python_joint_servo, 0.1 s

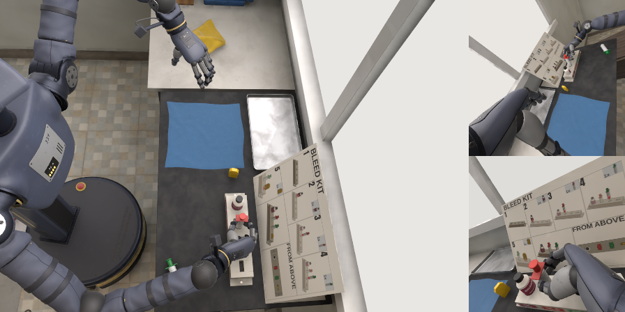R joints 49 26 -38 76 78 -49 36, 675 -54 924, -7 85 -52, 100 7 -2, 15, tips 15 29 124, 23 60 126, 6 59 125, -10 42 56, -22 42 51. L joints 5 125 10 114 133 -52 -9, 442 311 1133, 0 0 -100, -85 52 0, 96, tips 15 12 123, 21 -106 124, 4 -106 125, -13 -107 122, -28 -104 102. Torso joints 629. Base. Camera 578 -375 1995, 4 45 -89, 99 13 11
right.servo_j([0.856, 0.451, -0.655, 1.333, 1.365, -0.848, 0.621])
right.gripper.move(0.015)
right.move_thumb(0.015, 0.029, 0.124)
right.move_index(0.023, 0.060, 0.126)
right.move_middle(0.006, 0.059, 0.125)
right.move_ring(-0.010, 0.042, 0.056)
right.move_little(-0.022, 0.042, 0.051)
left.servo_j([0.095, 2.182, 0.168, 1.988, 2.320, -0.908, -0.151])
left.gripper.move(0.096)
left.move_thumb(0.015, 0.012, 0.123)
left.move_index(0.021, -0.106, 0.124)
left.move_middle(0.004, -0.106, 0.125)
left.move_ring(-0.013, -0.107, 0.122)
left.move_little(-0.028, -0.104, 0.102)
torso.move(0.629)
base.move(0.000, 0.000, 0.000)

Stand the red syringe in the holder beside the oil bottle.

right.servo_j([0.852, 0.451, -0.656, 1.336, 1.363, -0.846, 0.622])
right.gripper.move(0.001)
right.move_thumb(0.016, 0.046, 0.119)
right.move_index(0.022, 0.051, 0.123)
right.move_middle(0.006, 0.052, 0.122)
right.move_ring(-0.011, 0.042, 0.056)
right.move_little(-0.021, 0.041, 0.052)
